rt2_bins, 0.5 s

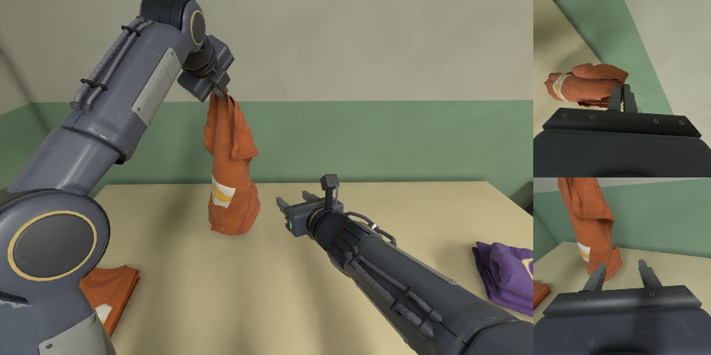R 492 -65 334, 89 33 -31, 35 -94 0, 59. L 638 107 548, 77 -11 -63, 46 -59 66, 4. Base. Head 0 36. Camera 60 0 707, 81 0 -58, 0 -100 0

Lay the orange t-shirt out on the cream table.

0 128 128 128 128 128 128 119 121 131 129 180 148 94 242 128 128 128 128 128
